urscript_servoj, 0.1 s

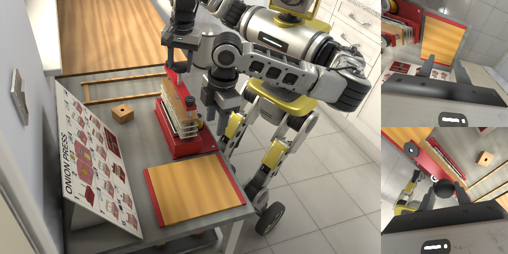R joints 127 34 -107 101 -59 90 28, 409 -126 279, 0 0 -100, 56 -83 0, 47. L joints 107 24 -87 73 -78 104 -150, 509 125 271, -1 0 -100, 34 94 0, 48. Torso joints 372. Base. Camera 990 494 801, -54 -51 -67, -73 68 6
servoj([2.2220, 0.5942, -1.8615, 1.7569, -1.0355, 1.5714, 0.4930]) # right
rq_move(147) # right
servoj([1.8628, 0.4231, -1.5163, 1.2692, -1.3601, 1.8194, -2.6103]) # left
rq_move(144) # left
set_torso([0.372])
set_base([0.000, 0.000, 0.0000])

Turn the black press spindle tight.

servoj([2.2746, 0.5863, -1.9307, 1.7602, -0.9929, 1.5284, 0.9420]) # right
rq_move(158) # right
servoj([1.8628, 0.4237, -1.5163, 1.2714, -1.3601, 1.8191, -2.6086]) # left
set_base([0.000, 0.000, 0.0005])
